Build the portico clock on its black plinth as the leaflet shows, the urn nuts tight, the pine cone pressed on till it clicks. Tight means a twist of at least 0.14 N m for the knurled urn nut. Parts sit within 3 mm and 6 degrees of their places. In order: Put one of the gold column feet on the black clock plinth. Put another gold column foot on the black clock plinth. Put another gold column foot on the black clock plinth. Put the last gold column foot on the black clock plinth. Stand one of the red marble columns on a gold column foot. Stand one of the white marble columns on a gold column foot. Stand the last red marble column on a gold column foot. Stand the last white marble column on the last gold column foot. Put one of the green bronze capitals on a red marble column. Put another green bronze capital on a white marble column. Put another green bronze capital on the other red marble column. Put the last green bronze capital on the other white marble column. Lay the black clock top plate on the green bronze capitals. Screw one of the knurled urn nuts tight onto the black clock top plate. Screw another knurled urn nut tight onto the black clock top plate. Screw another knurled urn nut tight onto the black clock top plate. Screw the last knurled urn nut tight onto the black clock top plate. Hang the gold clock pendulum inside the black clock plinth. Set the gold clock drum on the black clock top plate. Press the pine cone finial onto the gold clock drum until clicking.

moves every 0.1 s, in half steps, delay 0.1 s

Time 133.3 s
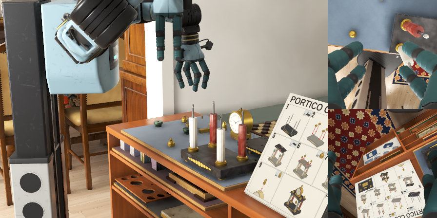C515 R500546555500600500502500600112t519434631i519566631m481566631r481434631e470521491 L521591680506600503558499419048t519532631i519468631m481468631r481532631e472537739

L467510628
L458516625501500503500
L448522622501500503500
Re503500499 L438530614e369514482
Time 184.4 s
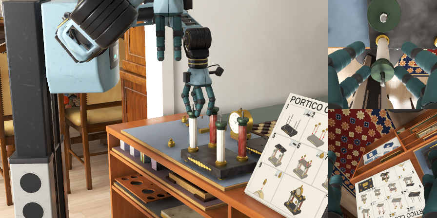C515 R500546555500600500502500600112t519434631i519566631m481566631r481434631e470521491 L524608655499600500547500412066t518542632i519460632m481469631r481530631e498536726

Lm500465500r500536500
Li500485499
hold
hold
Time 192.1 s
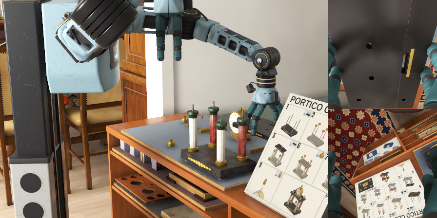C515 R501546555500600500502500600112t519434631i519566631m481566631r481434631e470521491 L576621661501600500588499548109t518561631i519436631m481436631r481562631e515541704

L444400474
L438404471
L434408467
L429414464
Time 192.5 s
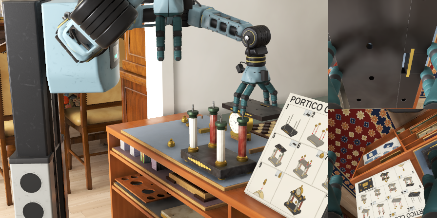C515 R501546555500600500502500600112t519434631i519566631m481566631r481434631e470521491 L566604656501600500588499548109t518561631i519436631m481436631r481562631e512533710

L423422461
L417434460
L414450458e493474505
L415474459e495478502
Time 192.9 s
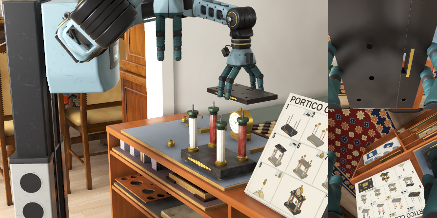C515 R501546555500600500502500600112t519434631i519566631m481566631r481434631e470520491 L553591649501600500588499548109t518561631i519436631m481436631r481562631e509528713

L421496462
L436518468
L452532476
L469538486
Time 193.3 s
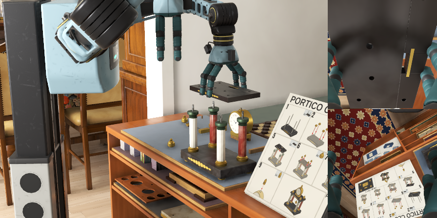C515 R500546555500600500502500600112t519434631i519566631m481566631r481434631e470521491 L540591643501600500588499548109t518561631i519436631m481436631r481562631e509527712

L481534492
L490520497
hold
hold
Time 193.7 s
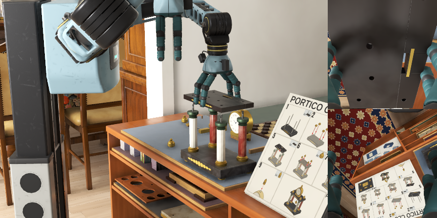C515 R501546555500600500502500600112t519434631i519566631m481566631r481434631e470521491 L537597641500600500588500548109t518561631i519436631m481436631r481562631e510529712

hold
L498502504498500499500
L498508504496500498500
L498510504t500464502r500448499
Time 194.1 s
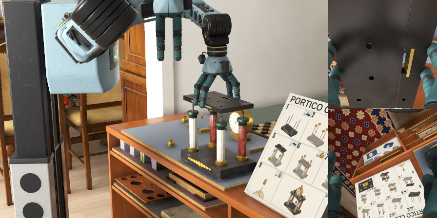C515 R501546555500600500502500600112t519434631i519566631m481566631r481434631e470521491 L537597641500600499588500548109t518561631i519436631m481436631r481562631e510529712

L498510504
L499508502
L497508501
L497508501
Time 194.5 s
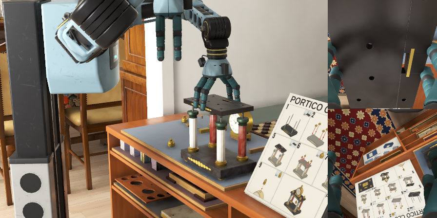C515 R501546555500600500502500600112t519434631i519566631m481566631r481434631e470521491 L537599642501600499588500548109t518561631i519436631m481436631r481562631e510530712

L497508501
hold
hold
hold
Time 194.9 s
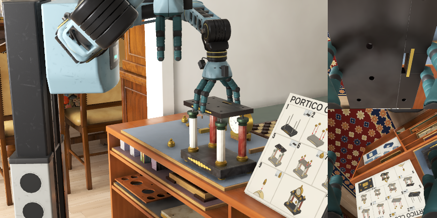C515 R501546555500600500502500600112t519434631i519566631m481566631r481434631e470521491 L537601642501600499588500548109t518561631i519436631m481436631r481562631e510531712

L497506501
L497512501
L497516501
L497516501
L497514501
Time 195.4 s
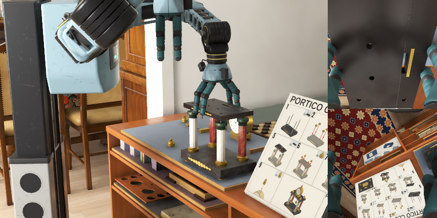C515 R501546555500600500502500600112t519434631i519566631m481566631r481434631e470521491 L537603642501600499588500548109t519561631i519436631m481436631r481562631e510532712

L497510501r500449499
hold
hold
L497500501
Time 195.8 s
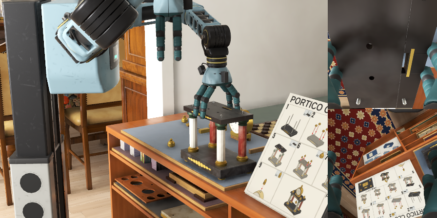C515 R500546555500600500502500600112t519434631i519566631m481566631r481434631e470521491 L537605642501600499588500548109t518561631i519436631m481437631r481562631e510533712

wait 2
Lt500469504i500548503m500547503r500453501
Lt500478504i500536505m500535505r500469504
Lt500492503i500518505m500518505r500485504
Lt500501501i500502502m500502502r500500501
Lt500502501i500498500m500498500r500504500
L499502502t500502501
Lt500501500
Lt500501500
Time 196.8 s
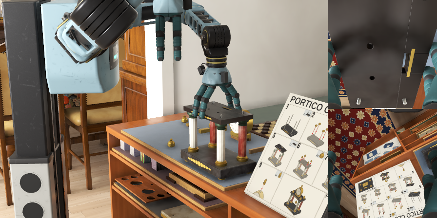C515 R500546555500600500502500600112t519434631i519566631m481566631r481434631e470521491 L537605641501600499588500548112t518566631i519433630m481433631r481567631e510533712

Li500501501
L499494502m500501501
L499484502
L499470502i500502501
L497458501
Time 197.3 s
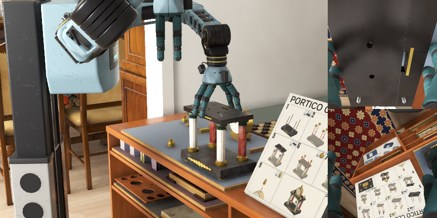C515 R501547555500600500502500600112t519434631i519566631m481566631r481434631e470521491 L537603642501600499588500548112t518567631i519433631m481434631r481567631e510532712

L497460501i500501500
L497474501
hold
L497496501i500499500
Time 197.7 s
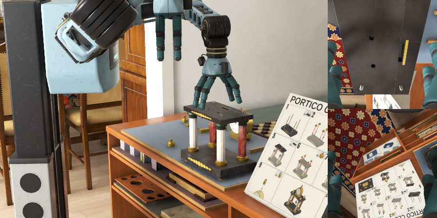C515 R500546555500600500502500600112t519434631i519566631m481566631r481434631e470521491 L537598642501600499588500548112t518567631i519435631m481434631r481567631e509530713

hold
hold
L491478513t500488500i500512500m500512500r500488500
L479460530t500487500
L461450556t500488500r500489500
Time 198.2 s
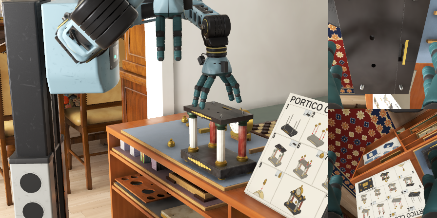C515 R501547555500600500502500600112t519434631i519566631m481566631r481434631e470521491 L536596643501600499588500548106t518561632i519439632m481439632r481562632e508529715

L445456577t500489499i500510499m500509499r500490499
L436480593t500488500i500510500m500510500r500489500
L434508601t500488500i500511500m500511500r500489500e404514578
L440540599t500487500i500511500m500511500r500488500
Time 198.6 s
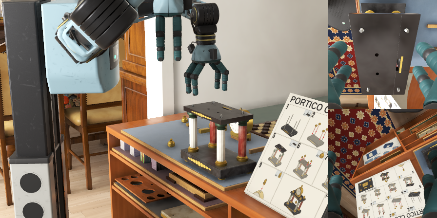C515 R500546555500600500502500600112t519434631i519566631m481566631r481434631e470521491 L527590656502600498588499548078t519546631i519451631m481451631r481549631e493529729

L447562594503500504500t500488500i500511500m500511500r500488500
L453580586t500488500i500511500m500511500r500489500
L458590577t500495500i500511500m500511500r500488500
L460598569t500495500i500512500m500511500r500489500
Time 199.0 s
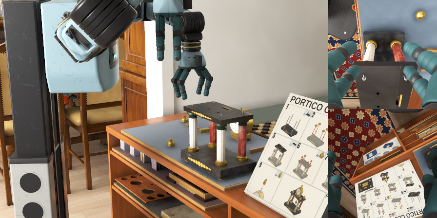C515 R500546555500600500502500600112t519434631i519566631m481566631r481434631e470521491 L519601673500600498588500548052t519531631i519463631m481463632r481536631e476536738

L459602564t500496500i500505500m500505500r500495500
L457602554503500499500i500505500m500505500r500496500
L456598547t500493499i500509498m500510498r500490498
L459590535t500499500i500502500m500502500r500498500
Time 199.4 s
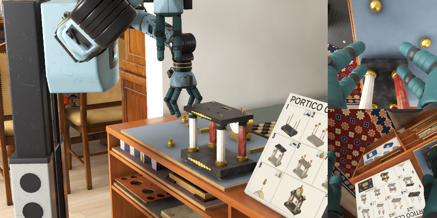C515 R500546555500600500502500600112t519434631i519566631m481566631r481434631e470521491 L512620683500600499588500548040t519527631i519471632m481471632r481528631e465541741

L463580526i500501500m500501500
L473568517
L481554510m500499500
L490534506i500499500
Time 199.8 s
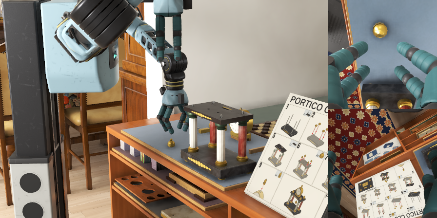C515 R500546555500600500502500600112t519434631i519566631m481566631r481434631e470520491 L506634688500600499588500548036t519526631i519474631m481474631r481526631e464542741

hold
hold
L498500499
hold
L498502499500502500500
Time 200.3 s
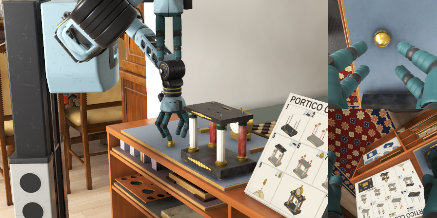C515 R500546555500600500502500600112t519434631i519566631m481566631r481434631e470520491 L505637688500600500588500548037t519526631i519473631m481474631r481526631e465543741

L497514496500510500500
L496526495500518500500
L495534497500516500500
L496534498500510500500
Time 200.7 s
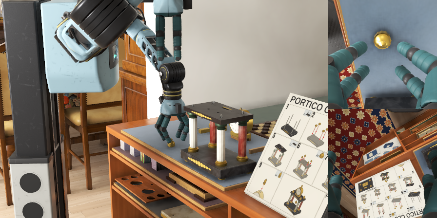C515 R500546555500600500502500600112t519434631i519566631m481566631r481434631e470520491 L505641688500600500591500541037t519526631i519473631m481474631r481526631e468544740

L498530499
L498522499
L497514501
hold
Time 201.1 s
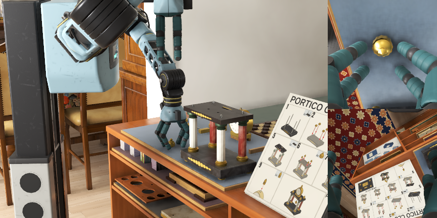C515 R501546555500600500502500600112t519434631i519566631m481566631r481434631e470520491 L505645688500600500592500539037t519526631i519473631m481474631r481526631e471545739

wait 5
L499498497
hold
hold
hold
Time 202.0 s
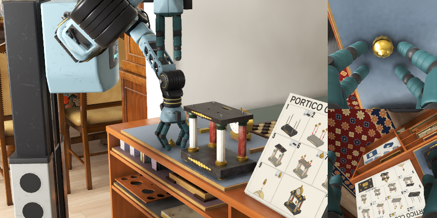C515 R500546555500600500502500600112t519434631i519566631m481566631r481434631e470520491 L505646688500600500592500539037t519526631i519473631m481474631r481526631e471545739

Lt500494500i500506500m500506500r500493500
Lt500496499i500505499m500505499r500495499
Lt500486496i500522493m500522493r500478493
Lt500495500i500505500m500505500r500495500
Li500503501m500503501r500497501
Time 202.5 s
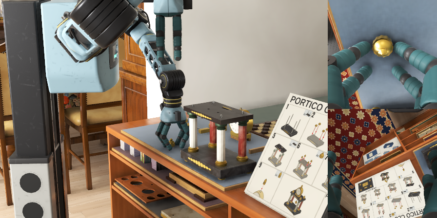C515 R500546555500600500502500600112t519434631i519566631m481566631r481434631e470520491 L505646688500600500592500539020t519519630i519483629m481485629r481515629e471545739

Lt500497500i500507499m500503500r500497500
Lt500484493i500527487m500523488r500477488
Lt500473485i500540473m500537474r500463474
Lt500475486i500537475m500530479r500470479
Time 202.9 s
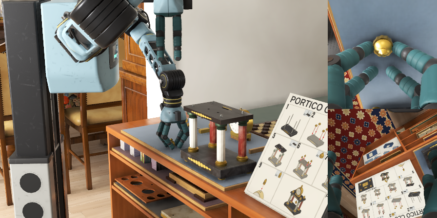C515 R500546555500600500502500600112t519434631i519566631m481566631r481434631e470520491 L505646688500600500592500539018t519517630i519484630m481494626r481506627e471545739

Lt500476488i500537477m500524484r500475484
L498494499t500477490i500536479m500523486r500477486
L498474499t500478490i500535479
L501450498500498500500m500522486r500478486
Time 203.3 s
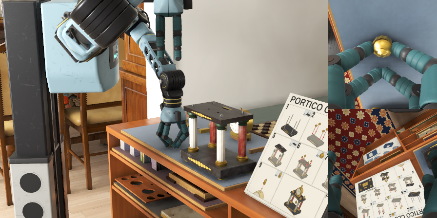C515 R501546555500600500502500600112t519434631i519566631m481566631r481434631e470520491 L505645688500600500592500539017t519517629i519484630m481495626r481505627e470545739

L508422493500490500500t500479491i500534481m500521487r500479487
L516402483500482500500t500480492i500532482m500520488r500480488
L528390474500474500500t500481492i500531483m500519489r500481489
L535386464500470500500m500518489r500482489
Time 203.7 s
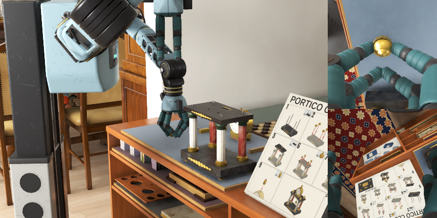C515 R500546555500600500502500600112t519434631i519566631m481566631r481434631e470520491 L507631686500600499589500546017t519517630i519484630m481495627r481505627e465542741

L542388459502466501500t500482493i500529485m500517490r500483490
L545392454502462501500
L549396451500460500500t500483493i500528485m500516491r500484490
L551398448500458500500i500528486r500484491
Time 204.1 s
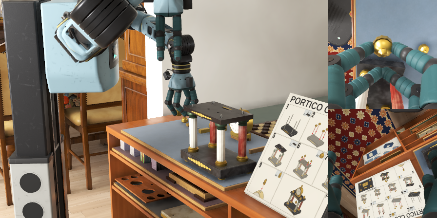C515 R501546555500600500502500600112t519434631i519566631m481566631r481434631e470520491 L515612679500600500577499563017t519517630i519484630m481495627r481505627e473539739

L553402444500458500500i500527486m500515491r500485491
L557408440500456500500
L562414436500456500500
L565420430497454501500
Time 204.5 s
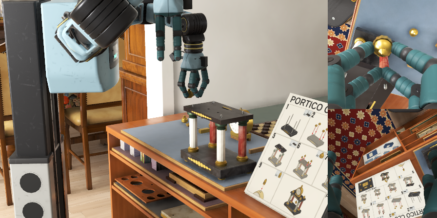C515 R500546555500600500502500600112t519434631i519566631m481566631r481434631e470520491 L525595669500600501558499581017t519517630i519484630m481494627r481505627e487535733

L567430427498454499500t500484494m500515492r500485492e586466437
L570440424498456499500e581462430
L575454420498458499500e578466424
L577468417498458499500i500526487m500514492r500486492e575478416
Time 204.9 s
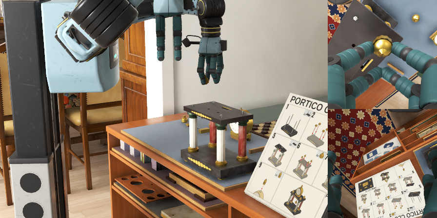C515 R501547555500600500502500600112t519434631i519566631m481566631r481434631e470521491 L537583656500600500534500594017t519517630i519484630m481494627r481505627e502529721

L578488415499460497500
L578508415499460497500
L572530421499464497500t500485494
L565546430499468497500
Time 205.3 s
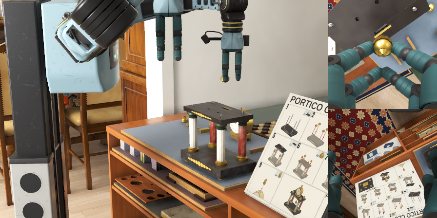C515 R501546555500600500502500600112t519434631i519566631m481566631r481434631e470520491 L552581641499600501509500600017t519517630i519484630m481494627r481505627e514528705

L551556443499474497500
L539560457499480497500
L525558475499484497500
L514550487499490497500
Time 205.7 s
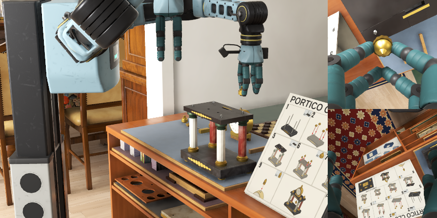C515 R501547554500600500502500600112t519434631i519566631m481566631r481434631e470520491 L561591631499600501493499600018t519517630i519484630m481494627r481505627e519532694

L505532496499494497500
hold
hold
hold
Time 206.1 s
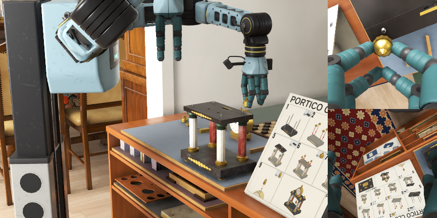C515 R501546555500600500502500600112t519434631i519566631m481566631r481434631e470521491 L562596630500600501490499599018t519517630i519484630m481494627r481505627e520534693

hold
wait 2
L498500504
L497500505
hold
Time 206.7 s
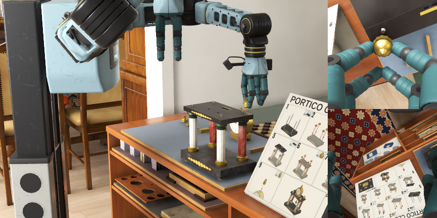C515 R501547555500600500502500600112t519434631i519566631m481566631r481434631e470521491 L562596630500600501490499599018t519517630i519484630m481494627r481505627e520534693

hold
L497498501
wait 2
L491500500
L484502500
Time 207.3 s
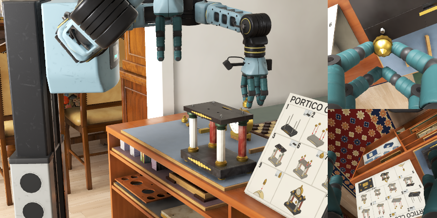C515 R501547555500600500502500600112t519434631i519566631m481566631r481434631e470521491 L562596630500600501490499599018t519517630i519484630m481494627r481505627e520534693

L482504499
L482506499
L487506500
L491506500
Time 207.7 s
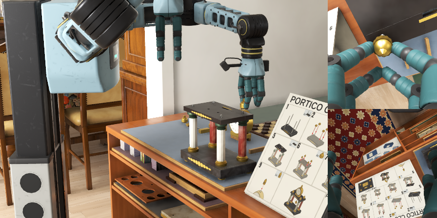C515 R500546555500600500502500600112t519434631i519566631m481566631r481434631e470521491 L560597630500600501490499599018t519517630i519484630m481494627r481505627e519534694

L495506502
L497508501
L499510502
L499510502
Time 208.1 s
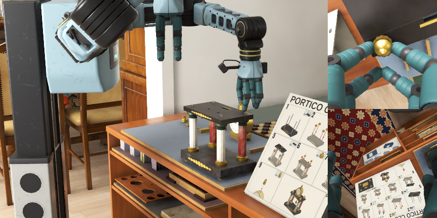C515 R501547555500600500502500600112t519434631i519566631m481566631r481434631e470521491 L559599630500600501490499599018t519517630i519484630m481494627r481505627e519535694

hold
hold
hold
L497500496500530500500
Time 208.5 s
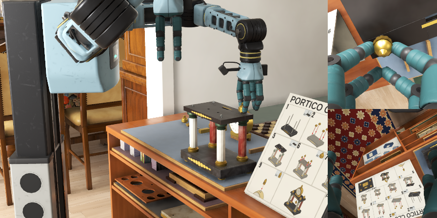C515 R500547555500600500502500600112t519434631i519566631m481566631r481434631e470521491 L559600630500600500490500599017t519517630i519484630m481494627r481505627e519535694

L496500491500564500500
L494500486500596500500
L491502484500616500500
L486502483498626499500
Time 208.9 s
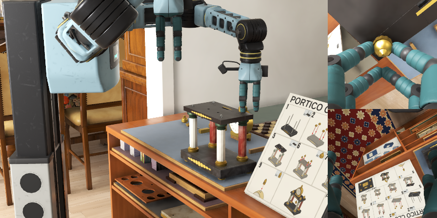C515 R501547555500600500502500600112t519434631i519566631m481566631r481434631e470521491 L559600627500600500539500592017t519517630i519484630m481494627r481505627e520536692

L483500486498628499500
L481500490500630500500
L479500493500630500500e500498500
L477500497500630500500e498496504
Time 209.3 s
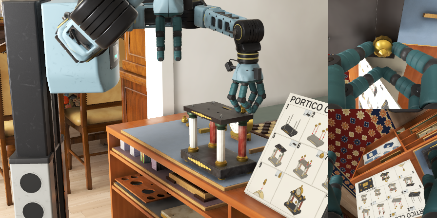C515 R501547554500600500502500600112t519434631i519566631m481566631r481434631e470520491 L556600625500600500593500536017t519517630i519484630m481494627r481505627e520536692

L477502501500628500500e497498510
L477502506500628500500e496502512
L478500511500630500500e496498512
L481500515500630500500
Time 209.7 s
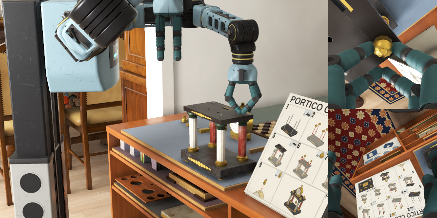C515 R500547554500600500502500600112t519434631i519566631m481566631r481434631e470520491 L552600625500600500591500459017t519517630i519484630m481494627r481505627e519536694

L484500517500630500500
L487500520500628500500
L490500522499628502500
L495500522499630502500
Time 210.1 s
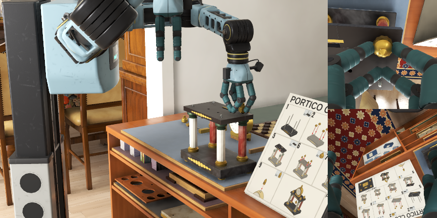C515 R500546555500600500502500600112t519434631i519566631m481566631r481434631e470521491 L550600628500600500535500406017t519517630i519484630m481494627r481505627e518536697

L499502522500630500500
L504502522500630500500
L506500522500630500500
L510500519500630500500e498498508
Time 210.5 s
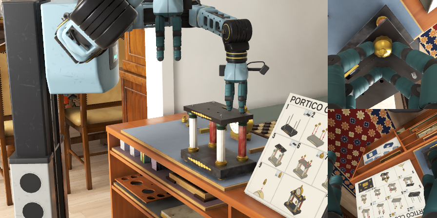C515 R500546555500600500502500600112t519434631i519566631m481566631r481434631e470521491 L550600631500600500457500410017t519517630i519484630m481494627r481505627e517537700

L514502517500630500500e497498505
L516502513500630500500e497498501
L518500509500628500500e501502498
L519500503500628500500e504504493
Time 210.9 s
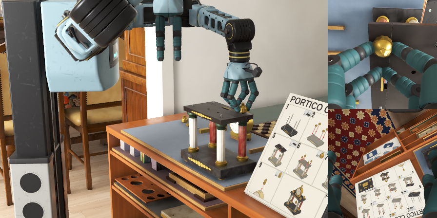C515 R500547555500600500502500600112t519434631i519566631m481566631r481434631e470521491 L553600634500600500405500468017t519517630i519484630m481494627r481505627e517536701

L521500500500630500500e504500488
L518500496500630500500
L517500493500628500500
L515500490501616498500
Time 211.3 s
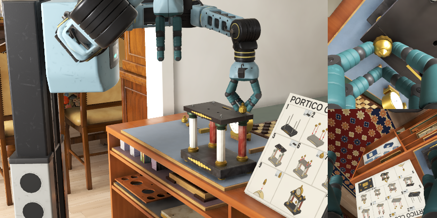C515 R501546555500600500502500600112t519434631i519566631m481566631r481434631e470520491 L557600633499600500411500545017t519517630i519484630m481494627r481505627e518536699

L510500490501600498500
L504500493501564498500
L499500497500532500500
L498500499
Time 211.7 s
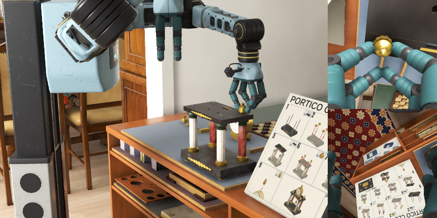C515 R501546555500600500502500600112t519434631i519566631m481566631r481434631e470520491 L558600632500600500440500580017t519517630i519484630m481494627r481505627e518537697

hold
hold
L496500503500494500500t500488496i500521490m500511494r500489494
L495500504500486500500t500496499i500507497m500504498r500496498
L492500507500462500500t500501500i500499500m500499500r500501500
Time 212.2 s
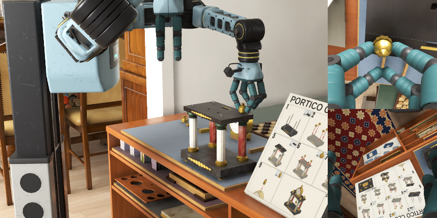C515 R501546555500600500502500600112t519434631i519566631m481566631r481434631e470520491 L558600632500600500439500579018t519517630i519484630m481494627r481505627e518537697

L488500509501434498500t500503500i500497500m500497500r500503500
L484500509501404498500t500505500i500496500m500495500r500505500
L481500510500382500500t500507500i500494500m500488502r500512502
L478500506500372500500i500494501m500487503r500513503e494496511
